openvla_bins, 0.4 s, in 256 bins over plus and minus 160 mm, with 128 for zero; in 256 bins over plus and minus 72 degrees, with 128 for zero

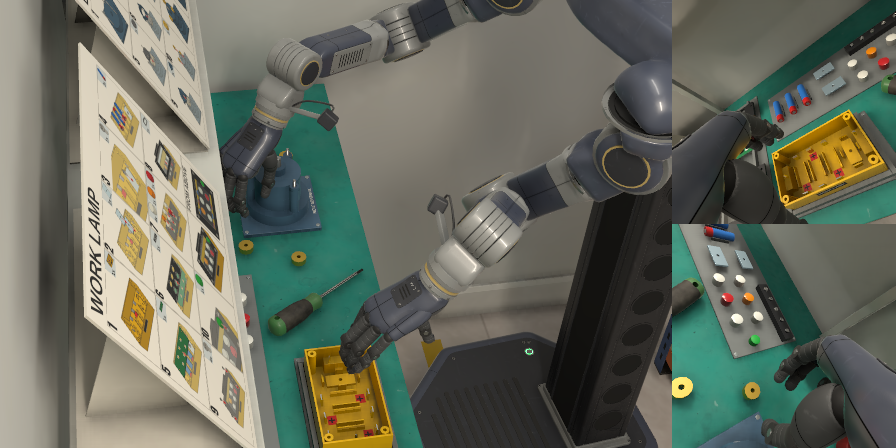R -137 -40 1843, -2 71 71, -68 51 -53, 38, tips 15 20 124, 24 74 126, 7 74 125, -10 41 65, -22 39 59. L 72 167 1552, -3 71 70, 96 -17 21, 96, tips 15 12 123, 21 -106 124, 4 -106 125, -13 -107 122, -28 -104 102. Base. Camera 2146, 3 -71 -70

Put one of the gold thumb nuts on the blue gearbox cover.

119 160 133 129 120 120 101 128 128 128 128 128 128 128 128 128 128 128 128 128 128 128 128 128 128 128 128 128 255 128 128 128 128 128 128 128 128 128 128 128 128 128 128 128 128 128 128
